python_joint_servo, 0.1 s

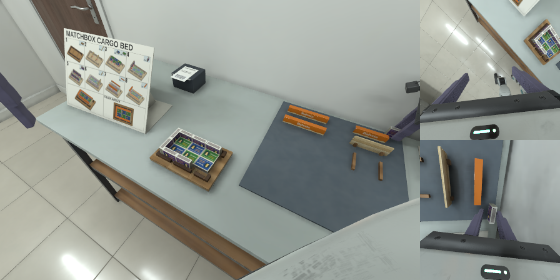R joints 68 79 -88 32 -77 62 -83, 334 -828 40, 14 -20 -97, 55 -80 24, 38. L joints 123 40 -107 85 -66 98 -137, 492 239 307, 0 0 -100, 0 -100 0, 128. Torso joints 382. Base. Head -22 48. Camera 143 -30 529, 62 -25 -74, -37 -93 0
right.servo_j([1.185, 1.379, -1.539, 0.550, -1.339, 1.088, -1.452])
right.gripper.move(0.038)
left.servo_j([2.147, 0.703, -1.862, 1.484, -1.147, 1.703, -2.394])
left.gripper.move(0.128)
torso.move(0.382)
base.move(0.000, 0.000, 0.000)
head.move(-0.384, 0.839)

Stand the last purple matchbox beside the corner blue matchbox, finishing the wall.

right.servo_j([1.187, 1.378, -1.538, 0.549, -1.341, 1.090, -1.453])
right.gripper.move(0.012)
head.move(-0.386, 0.840)
